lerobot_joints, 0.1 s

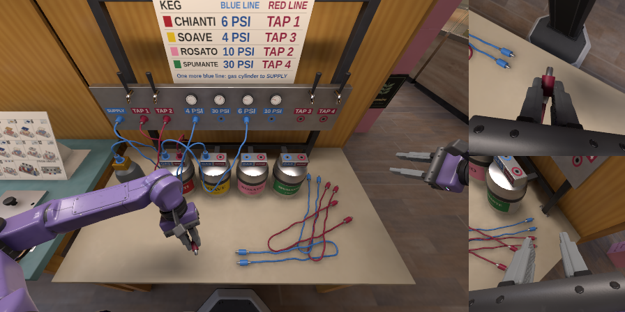R joints 110 113 82 115 90 66 -91, 462 -474 339, 69 33 -64, 71 -44 55, 38. L joints 62 61 102 131 68 99 -125, 294 126 166, -36 -27 -89, -34 93 -15, 17. Torso joints 764. Base. Head 1 48. Camera 129 1 738, 67 1 -74, 1 -100 0
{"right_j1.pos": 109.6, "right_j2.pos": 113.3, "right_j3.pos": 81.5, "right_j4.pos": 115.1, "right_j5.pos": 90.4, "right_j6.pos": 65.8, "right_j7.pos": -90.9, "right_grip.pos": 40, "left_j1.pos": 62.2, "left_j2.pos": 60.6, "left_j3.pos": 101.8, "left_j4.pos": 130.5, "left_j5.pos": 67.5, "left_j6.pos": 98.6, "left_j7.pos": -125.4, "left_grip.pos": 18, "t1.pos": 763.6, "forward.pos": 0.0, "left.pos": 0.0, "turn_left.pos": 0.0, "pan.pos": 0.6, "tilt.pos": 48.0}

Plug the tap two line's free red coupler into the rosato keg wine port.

{"right_j1.pos": 109.6, "right_j2.pos": 113.3, "right_j3.pos": 81.5, "right_j4.pos": 115.1, "right_j5.pos": 90.5, "right_j6.pos": 65.8, "right_j7.pos": -90.9, "right_grip.pos": 40, "left_j1.pos": 64.4, "left_j2.pos": 54.8, "left_j3.pos": 108.3, "left_j4.pos": 132.8, "left_j5.pos": 67.7, "left_j6.pos": 96.2, "left_j7.pos": -120.5, "left_grip.pos": 0, "t1.pos": 764.0, "forward.pos": 0.0, "left.pos": 0.0, "turn_left.pos": 0.0, "pan.pos": 0.6, "tilt.pos": 48.0}
